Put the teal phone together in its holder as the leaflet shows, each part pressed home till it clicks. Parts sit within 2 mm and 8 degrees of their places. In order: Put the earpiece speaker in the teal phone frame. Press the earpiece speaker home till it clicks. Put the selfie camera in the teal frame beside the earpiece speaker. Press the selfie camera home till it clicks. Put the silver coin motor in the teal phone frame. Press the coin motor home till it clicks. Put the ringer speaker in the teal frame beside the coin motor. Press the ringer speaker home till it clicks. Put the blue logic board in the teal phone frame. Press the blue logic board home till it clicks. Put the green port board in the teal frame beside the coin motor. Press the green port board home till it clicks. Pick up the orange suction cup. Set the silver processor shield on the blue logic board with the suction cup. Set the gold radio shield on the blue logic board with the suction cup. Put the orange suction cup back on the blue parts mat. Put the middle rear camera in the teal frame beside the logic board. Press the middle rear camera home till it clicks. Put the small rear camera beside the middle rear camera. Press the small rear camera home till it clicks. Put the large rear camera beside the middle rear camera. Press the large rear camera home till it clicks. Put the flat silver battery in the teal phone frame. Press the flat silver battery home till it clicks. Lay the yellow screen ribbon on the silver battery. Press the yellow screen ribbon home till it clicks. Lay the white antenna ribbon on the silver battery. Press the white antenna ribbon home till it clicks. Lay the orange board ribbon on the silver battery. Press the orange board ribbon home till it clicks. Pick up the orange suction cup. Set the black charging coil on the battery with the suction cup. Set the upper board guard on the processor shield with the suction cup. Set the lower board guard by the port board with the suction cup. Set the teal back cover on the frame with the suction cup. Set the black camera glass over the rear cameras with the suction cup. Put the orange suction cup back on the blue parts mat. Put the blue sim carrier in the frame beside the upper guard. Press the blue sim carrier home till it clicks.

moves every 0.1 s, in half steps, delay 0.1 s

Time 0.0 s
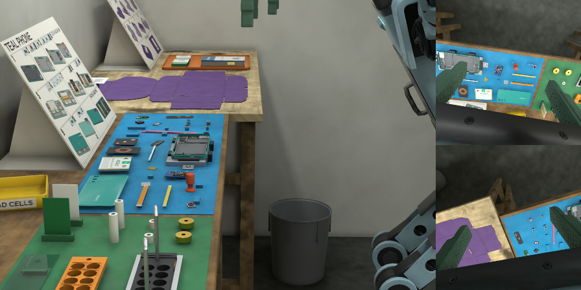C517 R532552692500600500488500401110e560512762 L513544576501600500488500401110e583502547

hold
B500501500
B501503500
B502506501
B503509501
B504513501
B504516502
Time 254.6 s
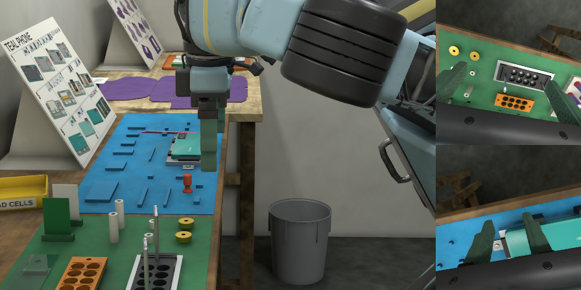C517 R500613639500600499497499400040e559552687 L495579487500600500499500400110e528529417

R501482503
R503466515
R507450532
R512442555
R516442573500500500540
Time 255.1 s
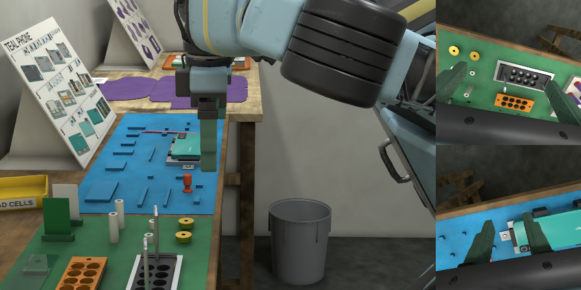C517 R501604644500600499497499400040e563551688 L495579487500600500499500400110e528529417

R517442583
R519444584
R517452574
R514462561
R508478539
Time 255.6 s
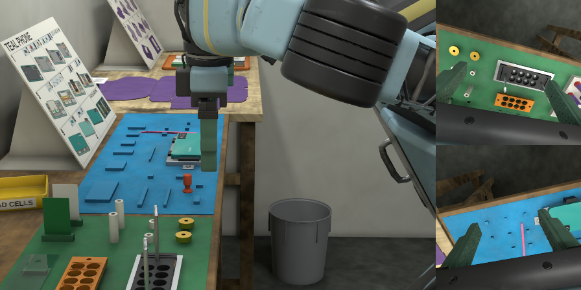C517 R505589666500600499497499400080e575551690 L495579487500600500499500400110e528529417

R502492517
R500500504500500500500
R499500502
hold
R500500500
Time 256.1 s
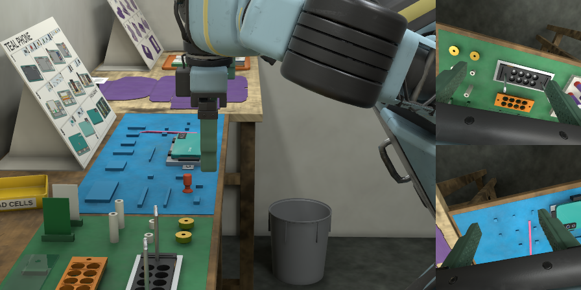C517 R506587669500600499497499400080e577551690 L495579487500600500499500400110e528529417

hold
hold
hold
hold
hold
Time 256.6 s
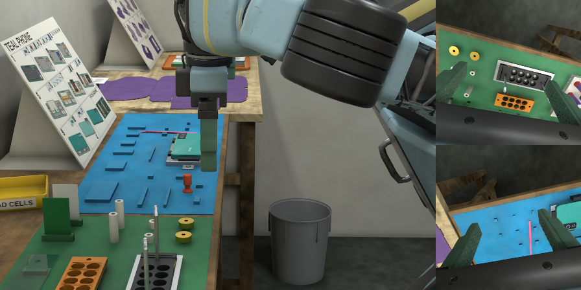C517 R506587669500600499497499400080e577551690 L495579487500600500499500400110e528529417

hold
hold
hold
hold
hold
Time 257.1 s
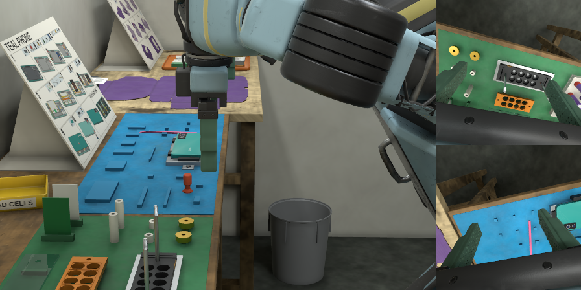C517 R506587669500600499497499400080e577551690 L495579487500600500499500400110e528529417

done
